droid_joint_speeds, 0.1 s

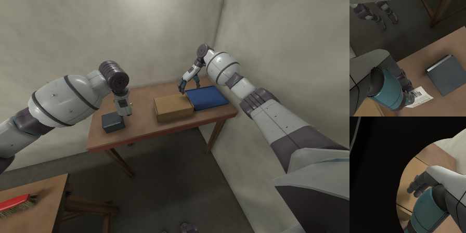R joints 74 35 -42 59 82 -95 -76, 809 -338 146, -1 -14 -99, 1 99 -14, 101, tips 22 -3 154, 30 118 155, 6 118 154. L joints 80 36 -68 110 61 -99 -109, 691 108 204, 76 7 -64, 64 5 77, 0, tips 22 -47 153, 30 -63 155, 6 -64 154. Torso joints 538. Base. Camera 145 -23 663, 64 -19 -75, -28 -96 0

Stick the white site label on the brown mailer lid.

[0.01, -0.01, -0.01, -0.04, 0.00, 0.00, -0.02, 0.15, 0.000, 0.000, 0.000, 0.000, 0.000, 0.000, 0.000, 0.000, 0.000, 0.09, -0.50, -0.12, -0.31, -0.15, 0.00, 0.03, 1.00, 0.000, 0.000, 0.000, 0.000, 0.000, 0.000, 0.000, 0.000, 0.000, 0.000, 0.000, 0.000, 0.00]
